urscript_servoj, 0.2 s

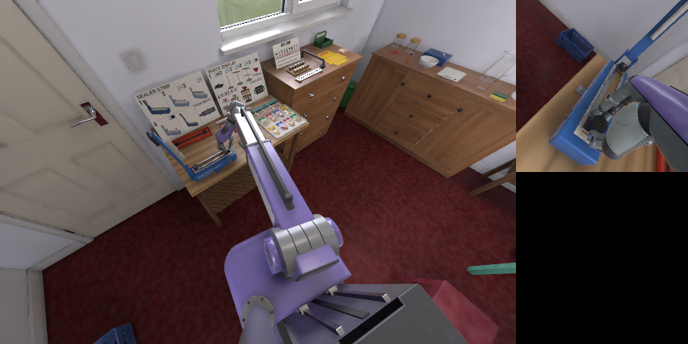R joints 7 84 199 34 -98 -111, 676 25 90, -1 0 -100, -27 96 0, 20, tips 15 30 122, 24 65 123, 6 66 123, -8 30 67, -17 31 59. Torso joints 664. Base. Camera 20 141 831, 49 -23 -84, -43 -90 0
servoj([0.1175, 1.4622, 0.199, 0.5973, -1.7152, -1.9435])
rq_move(199)
set_thumb([0.015, 0.030, 0.122])
set_index([0.024, 0.065, 0.123])
set_middle([0.006, 0.066, 0.123])
set_ring([-0.008, 0.030, 0.067])
set_little([-0.017, 0.031, 0.059])
set_torso([0.664])
set_base([0.000, 0.000, 0.0000])

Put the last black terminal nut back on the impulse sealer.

servoj([0.1411, 1.4532, 0.141, 0.6481, -1.4082, -1.5507])
rq_move(239)
set_thumb([0.015, 0.033, 0.121])
set_index([0.023, 0.062, 0.123])
set_middle([0.006, 0.064, 0.122])
set_ring([-0.009, 0.030, 0.068])
set_little([-0.017, 0.031, 0.062])
set_base([0.000, 0.000, 0.0001])
